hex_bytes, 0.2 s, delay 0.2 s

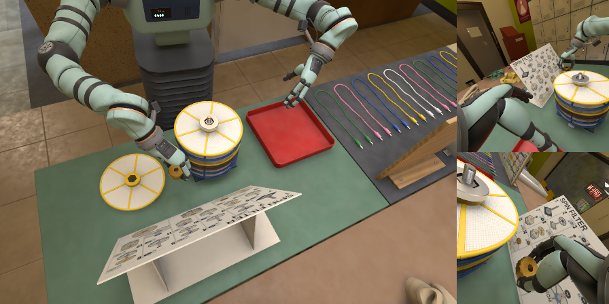R -83 611 326, 0 100 0, 87 0 -49, 36, tips 13 14 105, 17 63 106, 3 64 106. L 210 515 542, -50 87 4, 8 0 100, 81, tips 13 10 103, 18 -89 104, 3 -89 105. Base. Camera 772, 7 84 53, 100 -9 0

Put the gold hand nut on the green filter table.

8048019FF800800800BBB800800800800800800800800800800800800800800800000800800800800800800800800800800800800
